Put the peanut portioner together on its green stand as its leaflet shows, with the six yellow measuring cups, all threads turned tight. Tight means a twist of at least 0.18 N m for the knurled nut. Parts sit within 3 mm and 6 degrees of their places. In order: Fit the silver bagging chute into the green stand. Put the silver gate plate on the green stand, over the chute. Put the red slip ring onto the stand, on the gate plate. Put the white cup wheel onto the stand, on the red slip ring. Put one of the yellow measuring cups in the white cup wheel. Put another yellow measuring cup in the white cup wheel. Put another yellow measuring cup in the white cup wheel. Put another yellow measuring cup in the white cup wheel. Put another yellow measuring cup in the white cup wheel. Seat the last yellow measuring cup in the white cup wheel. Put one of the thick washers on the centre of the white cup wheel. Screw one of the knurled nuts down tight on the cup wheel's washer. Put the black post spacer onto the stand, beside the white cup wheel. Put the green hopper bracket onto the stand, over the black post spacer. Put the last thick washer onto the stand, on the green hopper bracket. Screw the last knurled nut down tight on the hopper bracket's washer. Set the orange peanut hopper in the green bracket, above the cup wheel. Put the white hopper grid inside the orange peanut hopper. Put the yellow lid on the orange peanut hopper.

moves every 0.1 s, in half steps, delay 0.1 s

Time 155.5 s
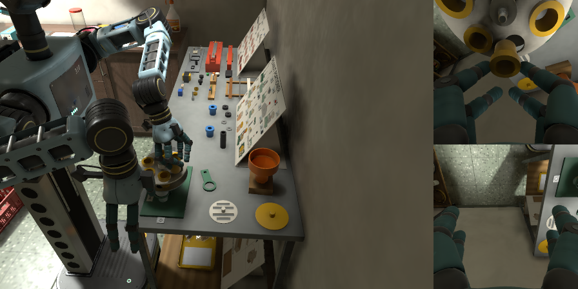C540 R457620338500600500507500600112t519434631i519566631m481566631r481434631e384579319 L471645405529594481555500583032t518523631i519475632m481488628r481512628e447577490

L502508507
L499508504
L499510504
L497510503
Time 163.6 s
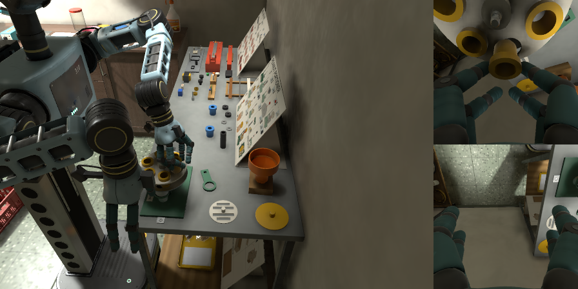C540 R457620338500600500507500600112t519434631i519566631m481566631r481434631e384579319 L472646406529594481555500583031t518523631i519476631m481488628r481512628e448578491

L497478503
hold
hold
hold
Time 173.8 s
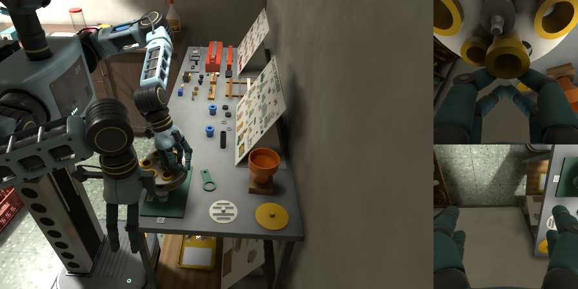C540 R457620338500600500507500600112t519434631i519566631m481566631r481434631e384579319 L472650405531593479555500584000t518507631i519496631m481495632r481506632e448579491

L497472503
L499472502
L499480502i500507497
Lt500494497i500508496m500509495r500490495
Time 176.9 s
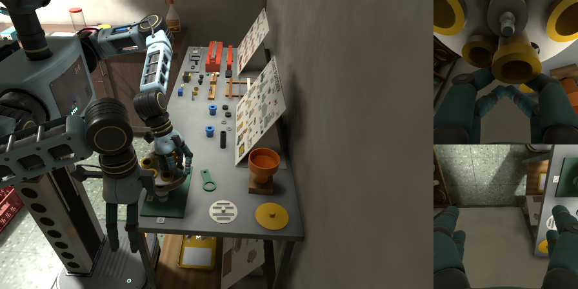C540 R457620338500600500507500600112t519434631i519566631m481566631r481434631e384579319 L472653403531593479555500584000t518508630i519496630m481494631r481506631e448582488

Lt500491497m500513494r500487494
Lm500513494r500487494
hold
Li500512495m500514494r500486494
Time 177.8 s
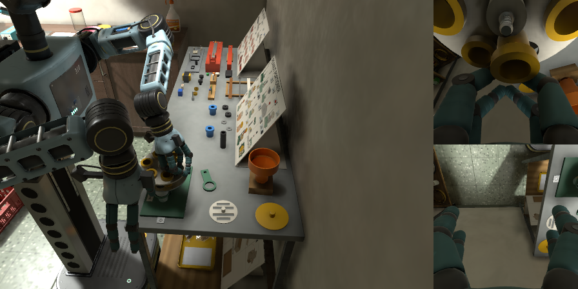C540 R457620338500600500507500600112t519434631i519566631m481566631r481434631e384579319 L472653403531593479555500583000t518507631i519495631m481494632r481506631e448581488

Lt500491496
L497500503
hold
L497502500
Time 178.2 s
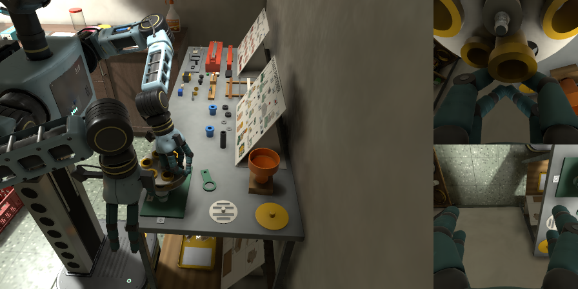C540 R457620338500600500507500600112t519434631i519566631m481566631r481434631e384579319 L472653403530593478556501583000t518507631i519496631m481494632r481505631e449582489

hold
L499502502
L500504503
hold
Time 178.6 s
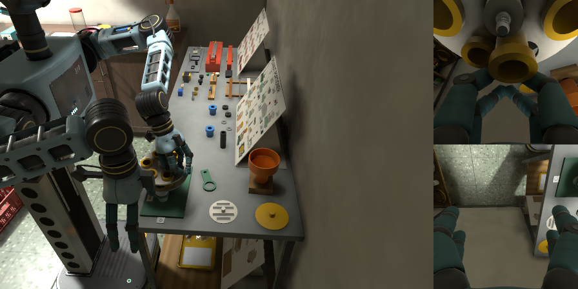C540 R457620338500600500507500600112t519434631i519566631m481566631r481434631e384579319 L472653403530593478556501583000t518507631i519496631m481494632r481505631e449582489

L499506502
L497508500
L499500502
hold
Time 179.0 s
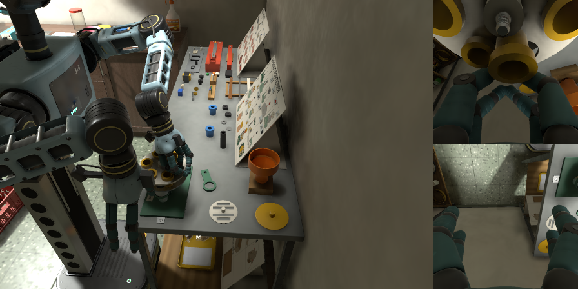C540 R457620338500600500507500600112t519434631i519566631m481566631r481434631e384579319 L472653403530593478556501583000t518507631i519496631m481494632r481505631e449582489

hold
hold
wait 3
L500500503
hold
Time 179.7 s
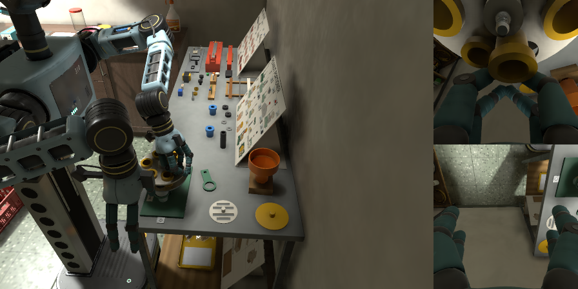C540 R457620338500600500507500600112t519434631i519566631m481566631r481434631e384579319 L472653403530593478556501583000t518507631i519496631m481494632r481505631e449582489

L499500504
hold
L497502503
L496502502
hold
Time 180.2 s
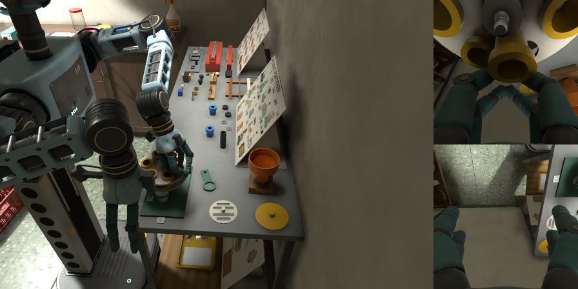C540 R457620338500600500507500600112t519434631i519566631m481566631r481434631e384579319 L472653403531593478556501583000t518507631i519496631m481494632r481505631e449582489

L497502500
L500502500
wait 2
L500504503
L499506502
L497508500
L496510499
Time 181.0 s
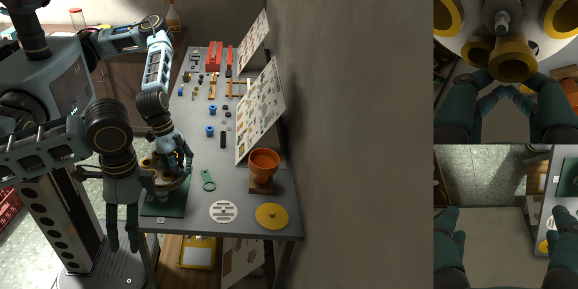C540 R457620338500600500507500600112t519434631i519566631m481566631r481434631e384579319 L472653403530593478556501583000t518507631i519496631m481494632r481505631e449582489

L499500502
hold
hold
hold
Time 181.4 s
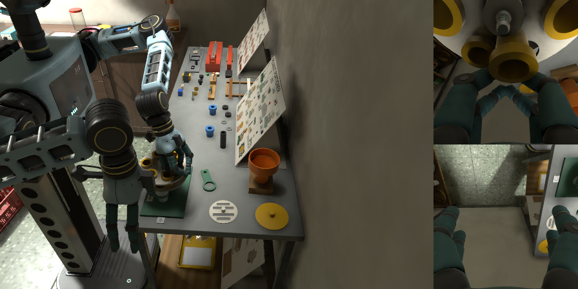C540 R457620338500600500507500600112t519434631i519566631m481566631r481434631e384579319 L472653403530593479556501583000t518507631i519496631m481494632r481505631e449582489

hold
hold
L499500504
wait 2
L498500506
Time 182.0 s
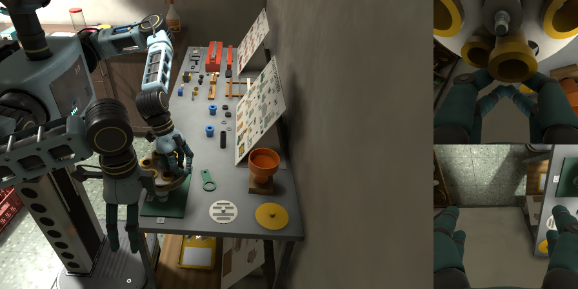C540 R457620338500600500507500600112t519434631i519566631m481566631r481434631e384579319 L472653403530593478556501583000t518507631i519496631m481494632r481505631e449582489

L496502505
L496502502
hold
L497502497501500498500
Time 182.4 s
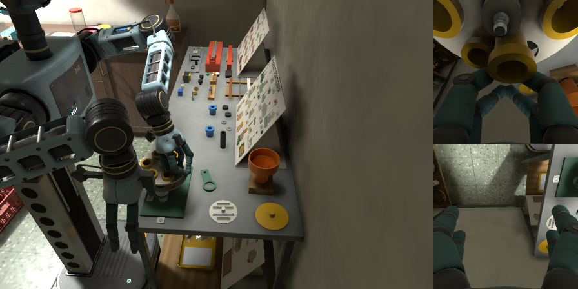C540 R457620338500600500507500600112t519434631i519566631m481566631r481434631e384579319 L472653403531593478556501583000t518507631i519496631m481494632r481505631e449582489

L498502499
L500502500
L502502501
L502504501
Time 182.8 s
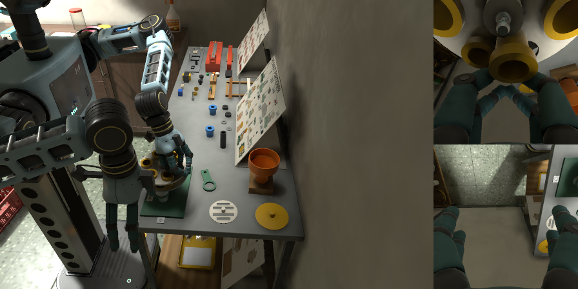C540 R457620338500600500507500600112t519434631i519566631m481566631r481434631e384579319 L472653403531593479556500583000t518507631i519496631m481494632r481505631e449582488

L500506503
hold
L496508502
L499500502
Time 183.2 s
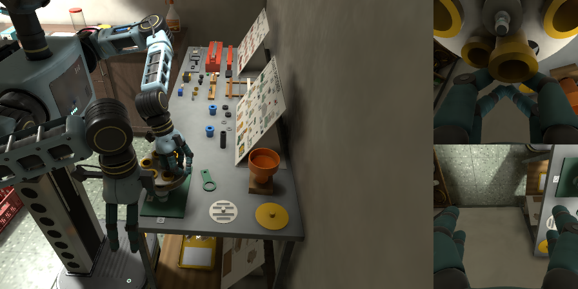C540 R457620338500600500507500600112t519434631i519566631m481566631r481434631e384579319 L472653403531593479556500583000t518507631i519496631m481494632r481505631e449582489

hold
hold
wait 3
L499490502
L499480502
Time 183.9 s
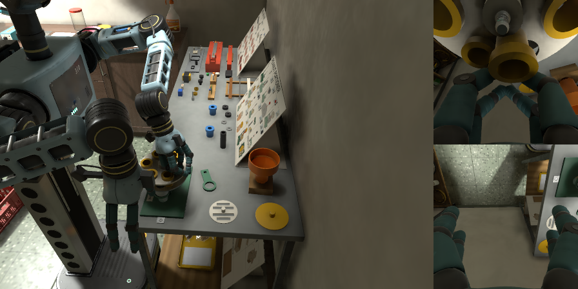C540 R457620338500600500507500600112t519434631i519566631m481566631r481434631e384579319 L472653403531593479556500583000t518507631i519496631m481494632r481505631e449582489

L499470502r500485493
L497466503
L497466503
L497468503
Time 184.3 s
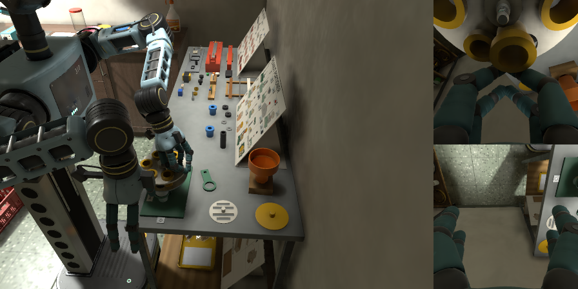C540 R457620338500600500507500600112t519434631i519566631m481566631r481434631e384579319 L472650403531593479556500583000t518507631i519496631m481494632r481505631e448580489

L499476502
hold
Lt500496499i500505498m500507497r500494497
Lt500497499m500506497
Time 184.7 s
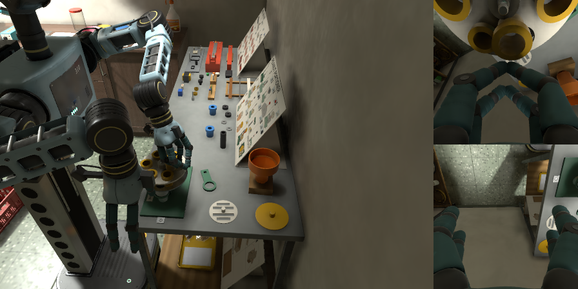C540 R457620338500600500507500600112t519434631i519566631m481566631r481434631e384579319 L472646403531593479556500583000t518507631i519496631m481494632r481505631e448579490

L497498503i500504497m500506497r500495497
hold
Lt500497498m500505497
Lt500505500i500496500m500497499r500503499
Lt500518501i500482502m500482501r500518501
Lt500522500i500473500m500473500r500527500
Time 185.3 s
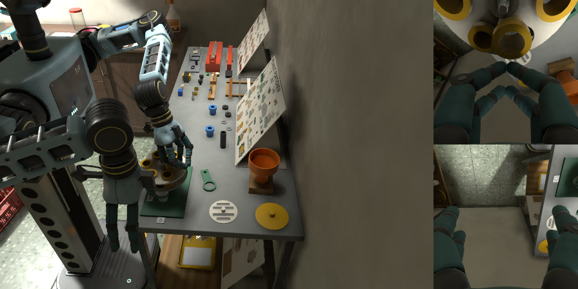C540 R457620338500600500507500600112t519434631i519566631m481566631r481434631e384579319 L472646403531593479556500583001t518510631i519493631m481492631r481508631e448579490

Lt500521500i500476500m500476500r500524500
Lr500514499
Lm500494499
Lt500501500
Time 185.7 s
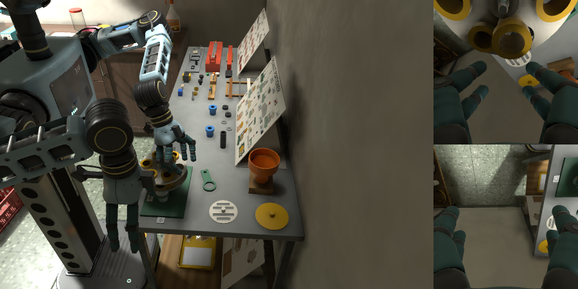C540 R457620338500600500507500600112t519434631i519566631m481566631r481434631e384579319 L472646403531593479556500583048t518533632i519468631m481468632r481532631e448579490

L496498505
L491500511502496501500i500501500m500501500r500499500
L484500518502490501500i500501500r500499500
L476502524503486503500
L474500528502484504500
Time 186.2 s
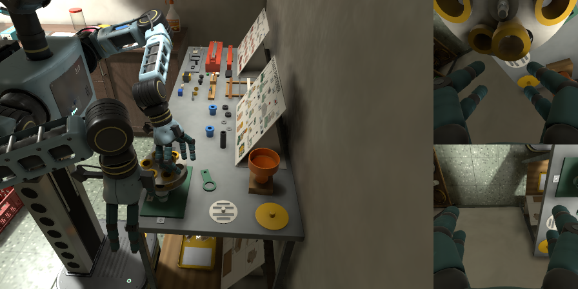C540 R457620338500600500507500600112t519434631i519566631m481566631r481434631e384579319 L472646404531593480554500584051t518534632i519467631m481467631r481533631e448578490

L474500528502484504500
L475500526502486504500
L482502518
L490500512502494501500
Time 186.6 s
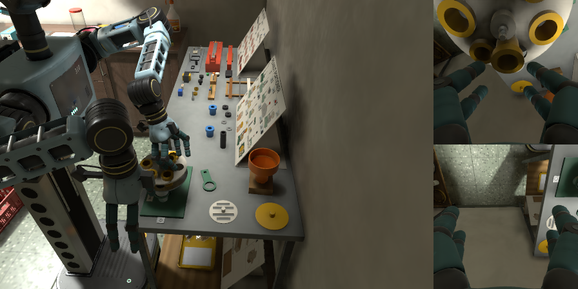C540 R457620338500600500507500600112t519434631i519566631m481566631r481434631e384579319 L468646408531594483547500588051t518534632i519467631m481467631r481533631e448577492

L495500506
Lt500494500i500506500m500506500r500494500
Lt500488500i500512500m500512500r500488500
Lt500487500i500512500m500512500r500488500
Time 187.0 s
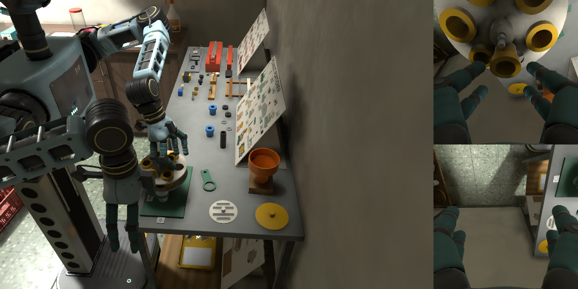C540 R457620338500600500507500600112t519434631i519566631m481566631r481434631e384579319 L467646409531594485545500590049t518532632i519468631m481468631r481532631e447576492

Lt500487500i500513500m500512500r500488500
Lt500498499i500504499m500501500r500499500
Lt500496497i500510496m500504498r500496498
Lt500492496i500515494m500507496r500493496
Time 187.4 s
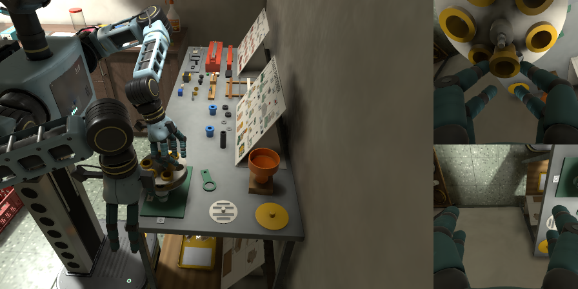C540 R457620338500600500507500600112t519434631i519566631m481566631r481434631e384579319 L467646409531594485545500590033t518523633i519474633m481481631r481520631e447576492

Lt500490497i500515495m500509496r500491496
Lr500494498
Lm500503499
hold
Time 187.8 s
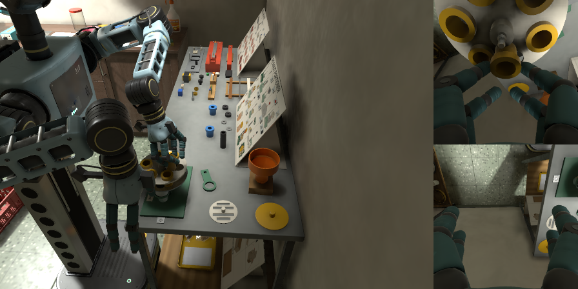C540 R457620338500600500507500600112t519434631i519566631m481566631r481434631e384579319 L467646409531594485545500590032t518524631i519476631m481487627r481513628e447576492

hold
L500490503500496500500
L502482504500490500500
L509480505500480500500
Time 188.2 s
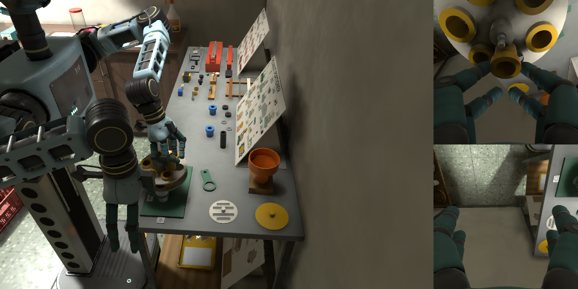C540 R457620338500600500507500600112t519434631i519566631m481566631r481434631e384579319 L467646409531594485544500590032t518524631i519476631m481488627r481512627e447576492

L515486507500470500500e490484484
L515496507500464500500e467446461
L516500509500460500500e422390431
L521496510500460500500e409388422
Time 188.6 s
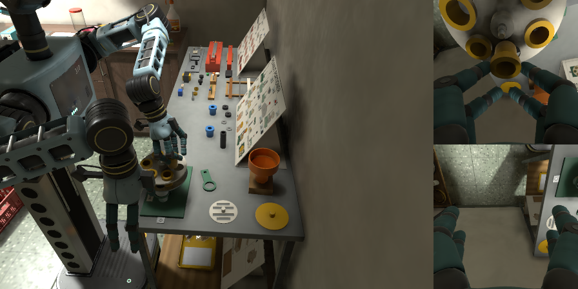C540 R457620338500600500507500600112t519434631i519566631m481566631r481434631e384580319 L469644410532594489532500595032t518524631i519476631m481488627r481512627e446573490

L523492510498462499500e417414428
L519490508498472499500e445456453
hold
hold
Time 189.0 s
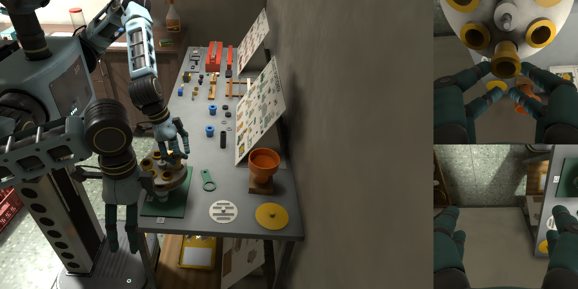C540 R457620338500600500507500600112t519434631i519566631m481566631r481434631e384579319 L472644411533594496513500599032t518524631i519476631m481488627r481512627e433558479

hold
hold
hold
hold
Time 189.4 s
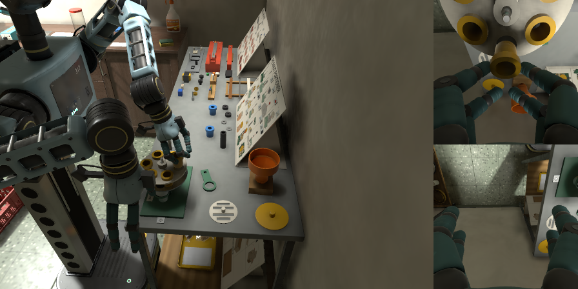C540 R457620338500600500507500600112t519434631i519566631m481566631r481434631e384579319 L473644411534594497510500600032t518524631i519476631m481488627r481512627e432557478

hold
L499502504498500499500
L499506504
L498510506e494498492
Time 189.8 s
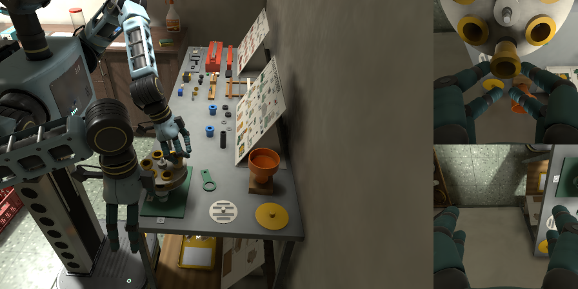C540 R457620338500600500507500600112t519434631i519566631m481566631r481434631e384579319 L473644411534594497510500600032t518524631i519476631m481488627r481512627e432557478

L498512506498500499500e492496491
L499510504e494498489
L497510503e497500492
L497510503e498502493
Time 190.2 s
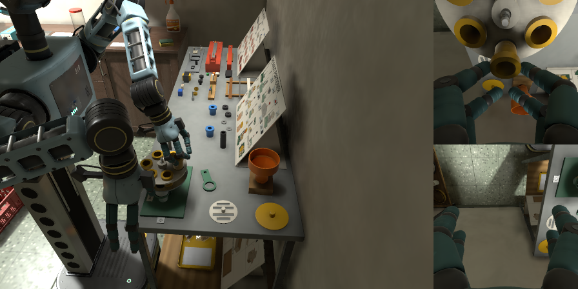C540 R457620338500600500507500600112t519434631i519566631m481566631r481434631e384579319 L473646412534594496510501600032t518524631i519476631m481488627r481512627e431556477

L497510503e497502492
L497510503e498504490
L497508503e498504493
L497508503e500504494
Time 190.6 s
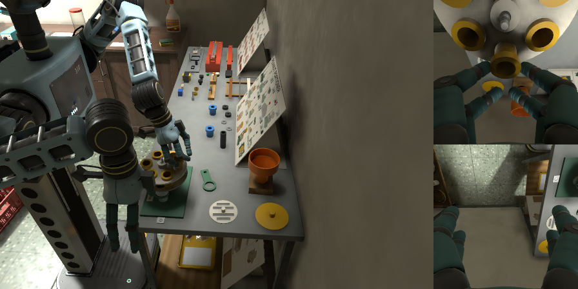C540 R457620338500600500507500600112t519434631i519566631m481566631r481434631e384579319 L473647412534594496510501600032t518524631i519476631m481488627r481512627e430556476

Le500502494
hold
hold
hold
L498498496500510500500
